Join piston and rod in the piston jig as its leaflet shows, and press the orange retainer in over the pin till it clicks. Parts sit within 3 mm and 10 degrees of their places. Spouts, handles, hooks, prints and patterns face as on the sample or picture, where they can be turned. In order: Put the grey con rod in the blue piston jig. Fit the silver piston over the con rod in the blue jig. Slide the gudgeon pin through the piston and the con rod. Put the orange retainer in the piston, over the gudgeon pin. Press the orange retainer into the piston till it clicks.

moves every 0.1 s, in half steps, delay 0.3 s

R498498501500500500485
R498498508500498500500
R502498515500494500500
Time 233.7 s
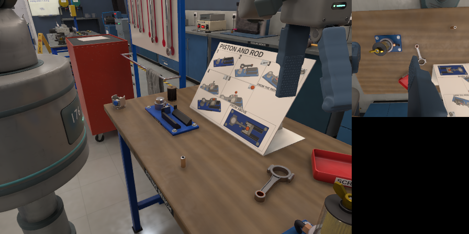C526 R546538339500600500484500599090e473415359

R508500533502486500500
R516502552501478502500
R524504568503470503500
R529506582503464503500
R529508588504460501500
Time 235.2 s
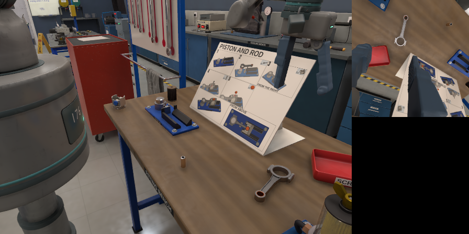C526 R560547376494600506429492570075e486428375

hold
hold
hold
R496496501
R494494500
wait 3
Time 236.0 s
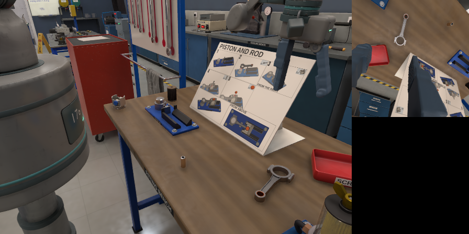C526 R560547376495600506429492570075e486427375

R498500501
R498504501e506514501
R498516501e506526501
R498528501e504538501
R498540501e506548501
R498548501e508554500
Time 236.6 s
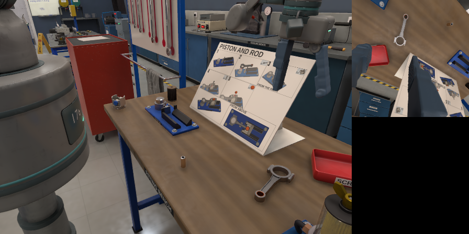C526 R560549376495600506429492570075e486429375

R498552501e508556500
R498546501e506554500
R498542500e504552501
R498540500e504550501
R498542501e506550501
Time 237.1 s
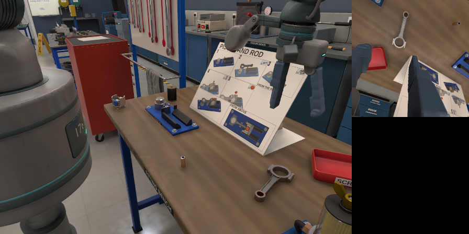C526 R560561376495600506429492570075e486441375

R498540501e504548501
R498540501e504550501
R496542501e504550501
R498542501e504550501
R498540501e504550501
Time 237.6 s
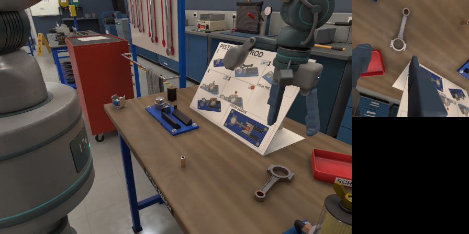C526 R560572376495600506429492570075e486452375

R498540500e504552501
R498542500e504552501
R498542500e504552501
R498542501e504552501
R498538501e502550500
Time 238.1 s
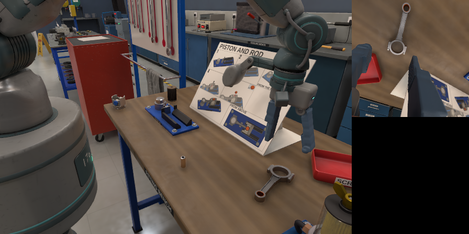C526 R560584376495600506429492570075e486463375

R498526501e500542502
R498512501
hold
hold
hold
